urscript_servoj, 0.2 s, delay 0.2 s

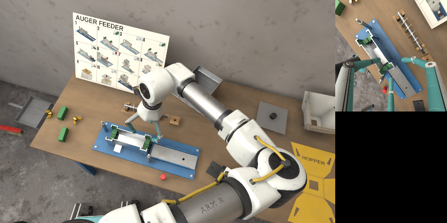R joints 60 72 -73 108 -96 78 -62, 409 -297 124, -4 12 -99, 10 -99 -13, 74, tips 0 -43 200, 37 21 199, -38 22 200. Torso joints 450. Base. Camera 72 -327 933, 46 -6 -89, -5 -100 4
servoj([1.0386, 1.2599, -1.2821, 1.8839, -1.6716, 1.3696, -1.0774])
rq_move(148)
set_thumb([0.000, -0.043, 0.200])
set_index([0.037, 0.021, 0.199])
set_middle([-0.038, 0.022, 0.200])
set_torso([0.450])
set_base([0.000, 0.000, 0.0000])

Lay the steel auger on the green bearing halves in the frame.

servoj([1.0559, 1.1904, -1.3085, 1.8940, -1.9129, 1.2728, -1.6747])
rq_move(145)
set_index([0.038, 0.021, 0.199])
